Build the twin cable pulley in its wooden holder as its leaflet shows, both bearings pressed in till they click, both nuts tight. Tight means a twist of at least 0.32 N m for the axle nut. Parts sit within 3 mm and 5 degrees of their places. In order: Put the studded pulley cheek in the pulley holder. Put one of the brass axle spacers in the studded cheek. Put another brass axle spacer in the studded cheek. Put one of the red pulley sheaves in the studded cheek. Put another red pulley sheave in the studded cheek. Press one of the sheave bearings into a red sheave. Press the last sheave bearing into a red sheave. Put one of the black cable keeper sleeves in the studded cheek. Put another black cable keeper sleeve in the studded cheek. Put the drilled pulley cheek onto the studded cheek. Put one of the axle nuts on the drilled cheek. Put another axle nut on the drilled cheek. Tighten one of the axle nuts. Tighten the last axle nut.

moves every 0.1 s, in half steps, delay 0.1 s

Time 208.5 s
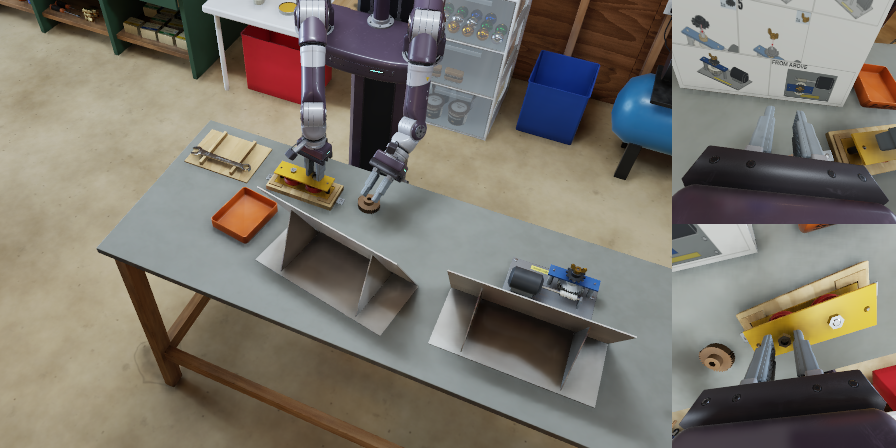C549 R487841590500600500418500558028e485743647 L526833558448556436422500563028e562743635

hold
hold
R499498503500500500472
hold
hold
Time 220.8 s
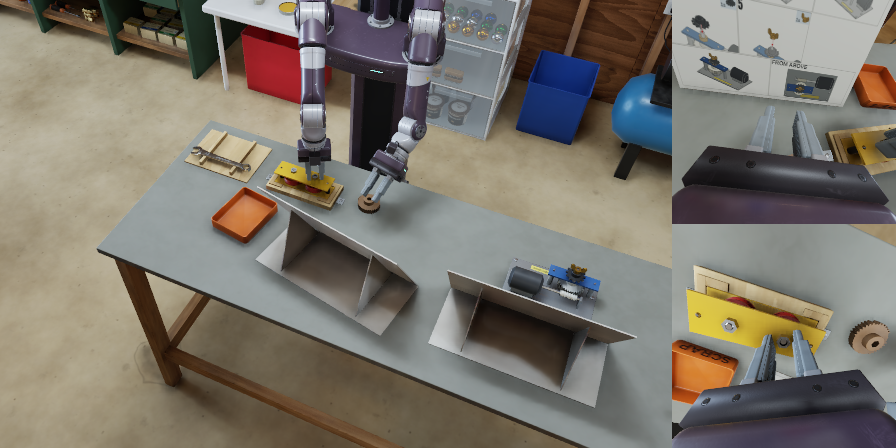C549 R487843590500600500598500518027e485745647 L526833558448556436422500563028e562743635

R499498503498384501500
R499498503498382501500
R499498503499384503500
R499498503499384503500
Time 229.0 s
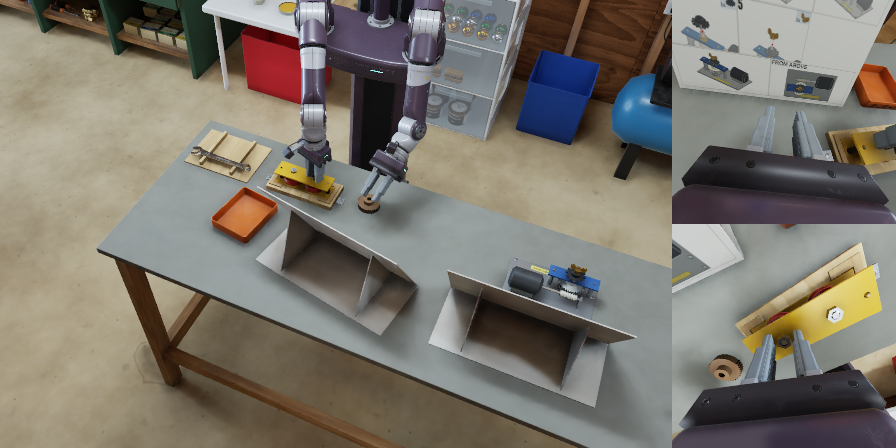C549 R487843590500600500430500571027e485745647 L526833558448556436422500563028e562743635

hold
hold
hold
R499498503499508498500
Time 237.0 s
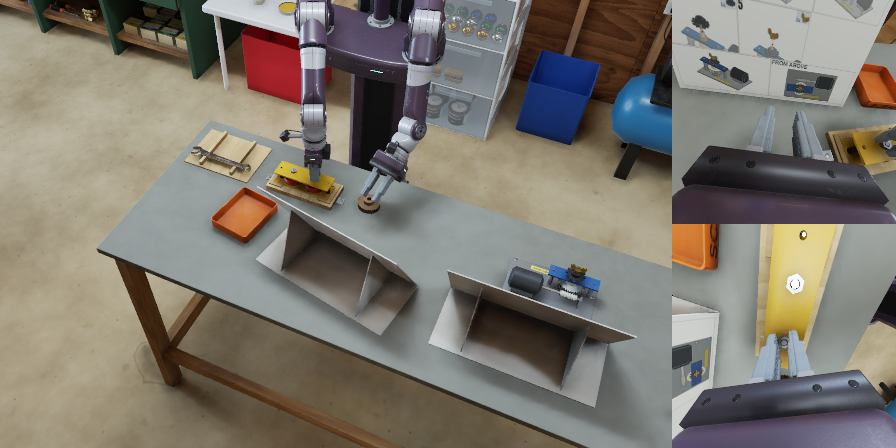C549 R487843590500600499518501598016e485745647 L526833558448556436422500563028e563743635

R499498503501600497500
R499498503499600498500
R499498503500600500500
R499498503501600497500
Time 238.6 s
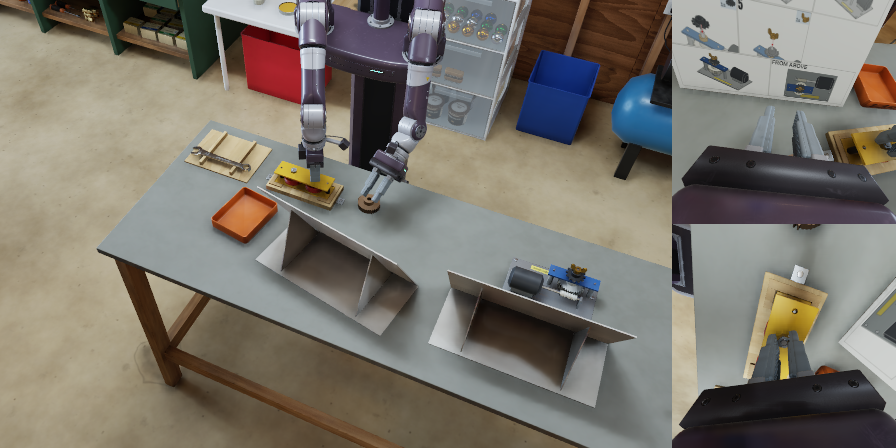C549 R487843590500600499498499400017e485745647 L526833558448556436422500563028e562743635

hold
hold
hold
hold
R499498503500506500500
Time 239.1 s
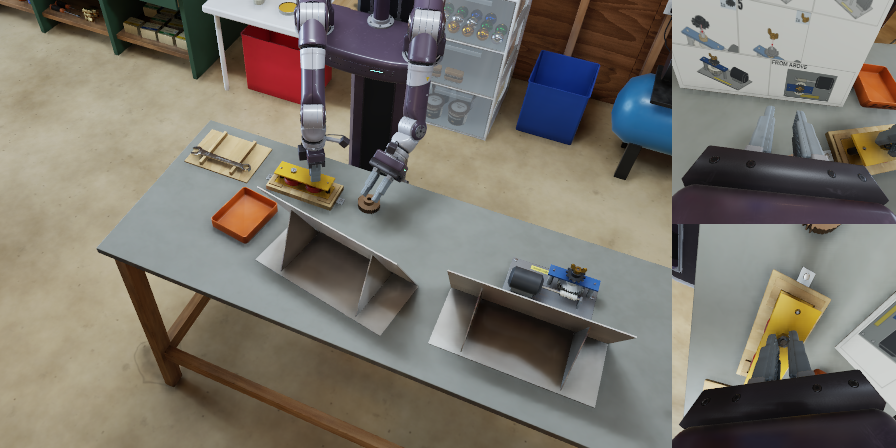C549 R487843591500600500519500402016e485745647 L526833558448556436422500563028e562743635

R499498503500514500500
R501498502500518500500
R501498502498516501500
R501498502498512501500
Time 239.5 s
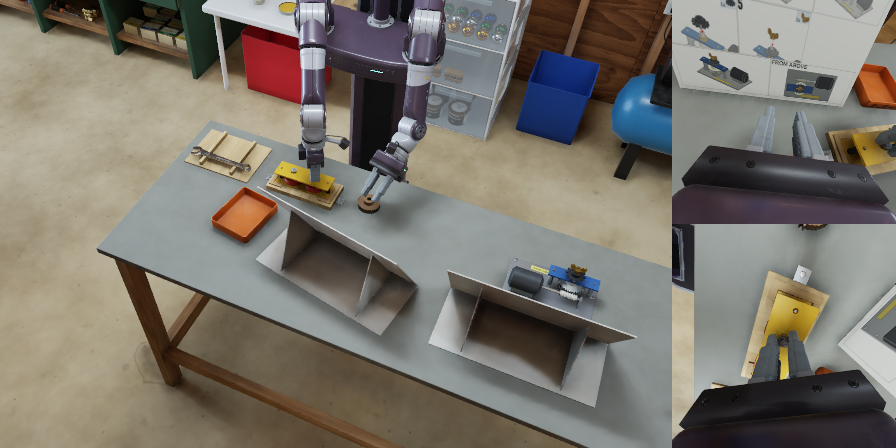C549 R487843590500600500510500400016e485745647 L526833558448556436422500563028e562743635

hold
hold
R499498503499504498500
R499498503499506498500
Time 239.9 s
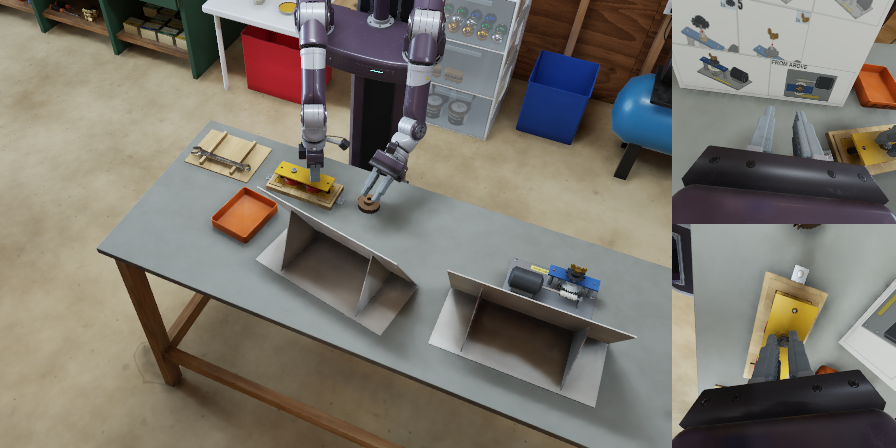C549 R487843590500600499507500400016e486745647 L526833558448556436422500563028e562743635

R499498503500508500500
R499498503500508500500
hold
hold
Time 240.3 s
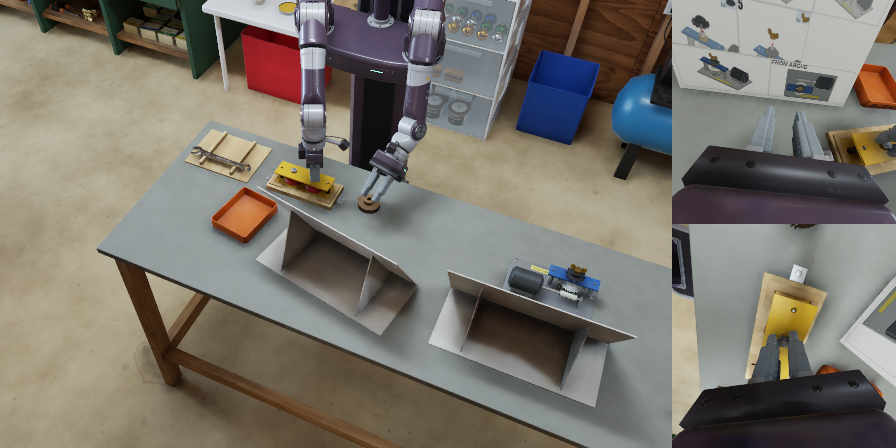C549 R487843590500600499504499400016e485745647 L526833558448556436422500563028e563743635

hold
R499498503500504500524
hold
hold
hold
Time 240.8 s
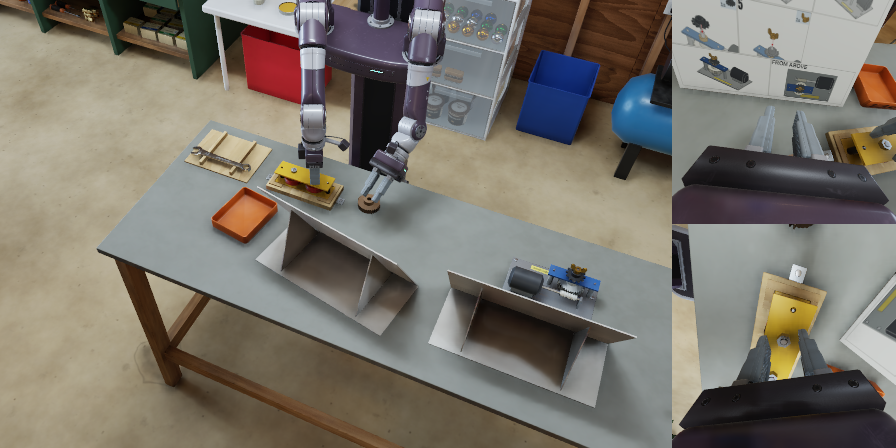C549 R487843590500600500503500400040e485745647 L526833558448556436422500563028e563743635

R501482502
R501456502
R496434512
R487424528
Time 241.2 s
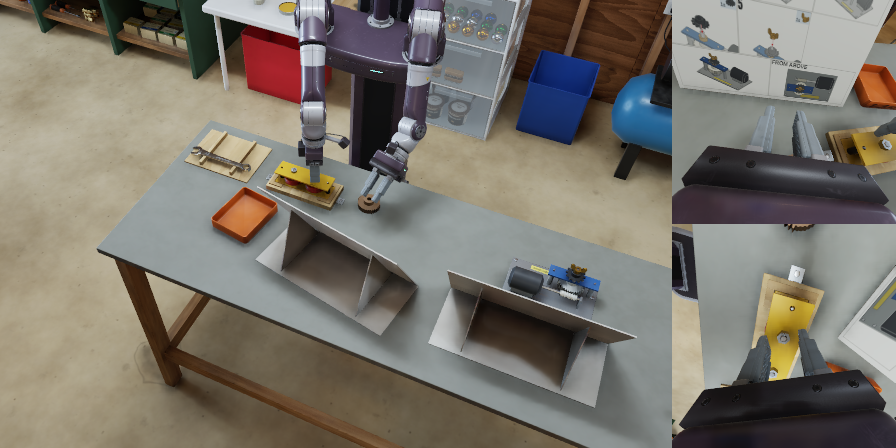C549 R487839590500600499502499400040e485742648 L526833558448556436422500563028e562743635

R472430556
R458454587
R450470603
R451476602
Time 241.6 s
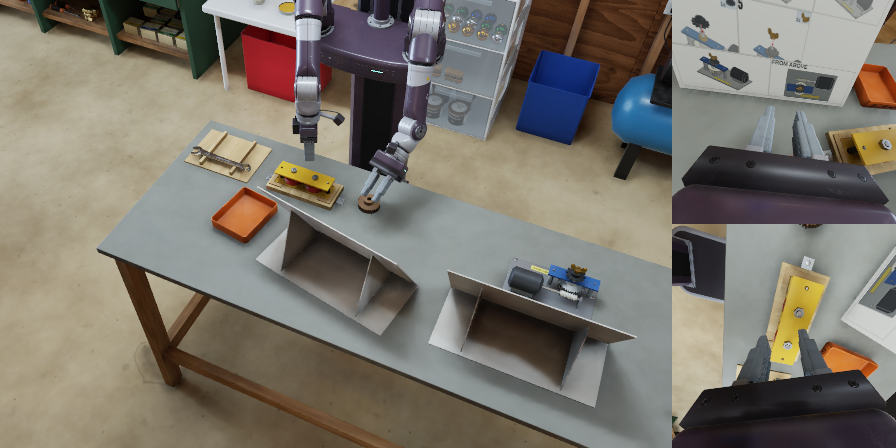C549 R482826601500600499502499400040e482727657 L526833558448556436422500563028e563743634

R458480591
R465484576
R473488558
R480490542
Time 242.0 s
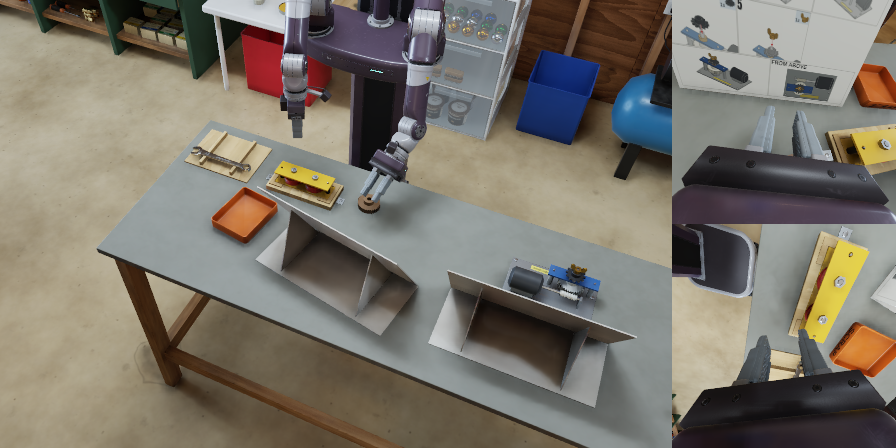C549 R473822620501600498502498400040e478716669 L526833559448556436422500563028e563743634

R487494528
hold
hold
hold
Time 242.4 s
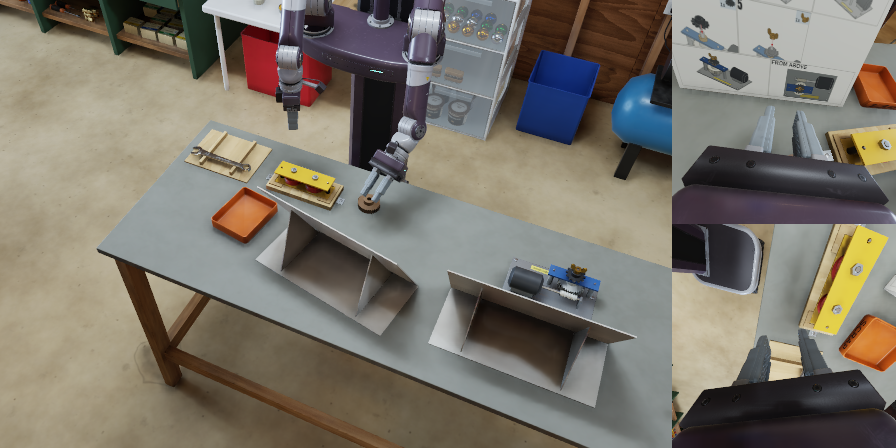C549 R470821626500600499502499400040e477713673 L526833559448556436422500563028e562743634

hold
hold
hold
hold
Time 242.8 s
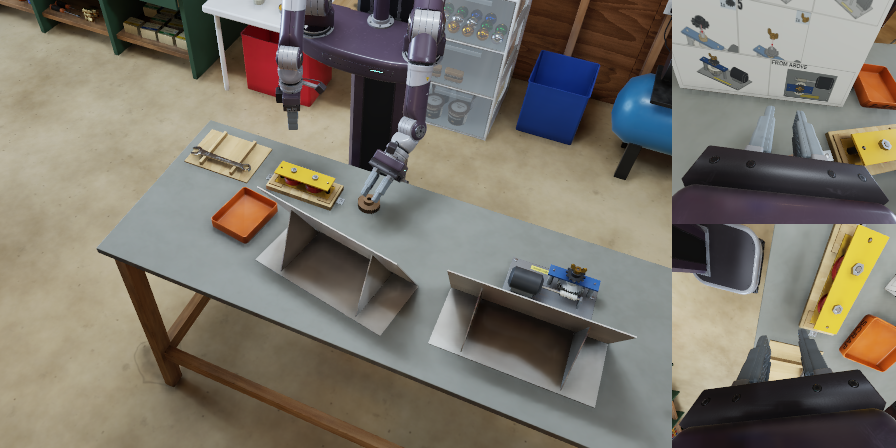C549 R470821626500600500502500400040e477713673 L526833558448556436422500563028e562743634

hold
hold
hold
hold
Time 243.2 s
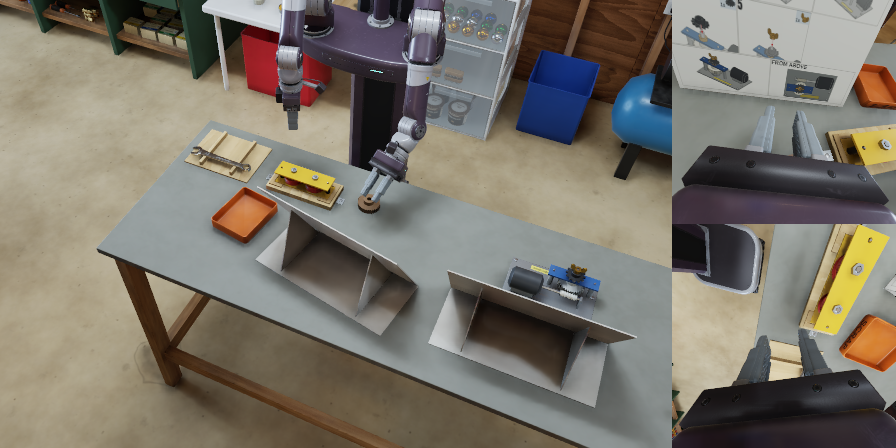C549 R470821626500600500502500400040e477713673 L526833558448556436422500563028e562743634

done
